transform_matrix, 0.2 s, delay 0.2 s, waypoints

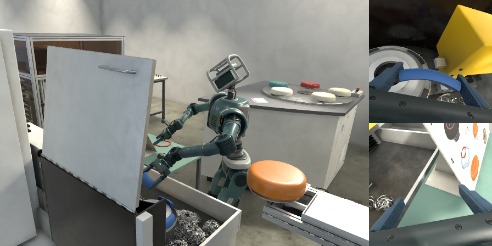R 516 -197 956, 76 -8 -64, -10 -100 1, 110. L 508 454 998, 73 37 -57, 51 -85 11, 107. Base. Camera 346 1738 1747, -2 -95 -32, -100 1 3
right matrix: 0.640 -0.097 0.762 0.516 -0.055 -0.995 -0.081 -0.197 0.767 0.009 -0.642 0.956; gripper: 0.110
left matrix: 0.449 0.514 0.731 0.508 0.375 -0.851 0.368 0.454 0.811 0.109 -0.574 0.998; gripper: 0.107
base: 0.000 0.000 0.000

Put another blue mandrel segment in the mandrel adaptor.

right matrix: 0.643 -0.090 0.761 0.516 -0.049 -0.996 -0.076 -0.197 0.765 0.012 -0.644 0.955
left matrix: 0.464 0.719 0.517 0.499 0.524 -0.693 0.495 0.554 0.714 0.041 -0.699 0.958; gripper: 0.097
